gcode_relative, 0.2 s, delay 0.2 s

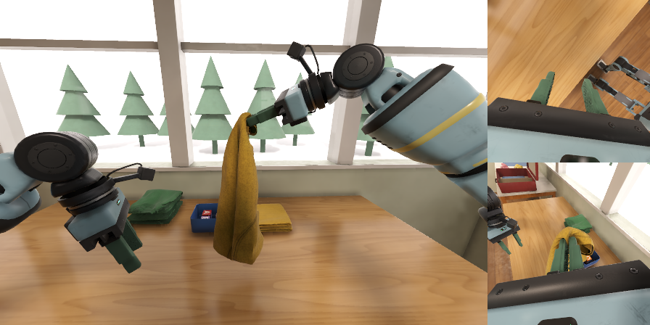R 634 -49 470, 46 81 -38, 88 -36 31, 4. L 504 195 221, 9 -27 -96, -89 -45 4, 49. Base. Head -3 15. Camera 234 -5 472, 96 -5 -26, -5 -100 0

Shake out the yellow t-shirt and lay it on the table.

T1 G91 G1 X-0.1 Y-0.5 Z0.0 A0.0 B0.0 C-4.4 S6.0
T2 G91 G1 X9.5 Y0.9 Z16.8 A-5.2 B-2.0 C-0.9 S48.6
